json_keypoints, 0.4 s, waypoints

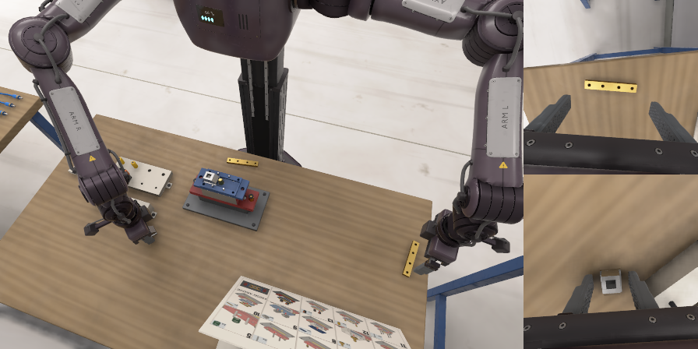R 548 -143 19, 0 0 -100, -62 -79 0, 48. L 388 590 97, 0 0 -100, 98 -18 0, 108. Base. Camera 709 287 857, -46 -18 -87, -31 95 -3
{"right": {"points": [547.7, -142.4, 139.1, 568.5, -116.5, 18.9, 526.7, -169.5, 19.2]}, "left": {"points": [387.7, 589.9, 216.6, 450.9, 578.7, 96.7, 325.2, 602.0, 96.5]}, "base": [0.0, 0.0, 0.000]}

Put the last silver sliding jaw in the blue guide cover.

{"right": {"points": [548.3, -142.4, 139.7, 556.6, -132.3, 19.7, 539.5, -153.9, 19.8]}, "left": {"points": [387.7, 590.1, 216.5, 450.8, 578.9, 96.6, 325.1, 602.2, 96.4]}, "base": [0.1, -0.1, 0.000]}
